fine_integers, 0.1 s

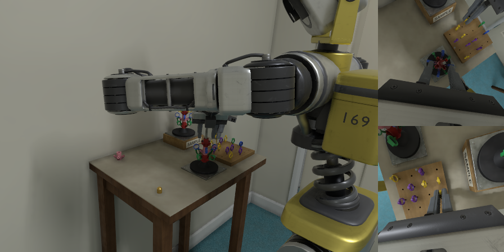R 480 -191 66, -1 34 -94, 100 4 0, 7. L 380 -7 141, 35 -31 -88, -67 -74 0, 36. Base. Camera -187 648 454, 67 -67 -31, -70 -72 5
48044,-19060,6579,-19848,-20750,-3489,667,38040,-697,14077,26992,-10362,6704,3624,0,0,0

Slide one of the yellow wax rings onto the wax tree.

47561,-18610,10998,-22127,-19264,-3336,684,37935,3306,16283,26822,-10838,6486,3624,-4,1,-3
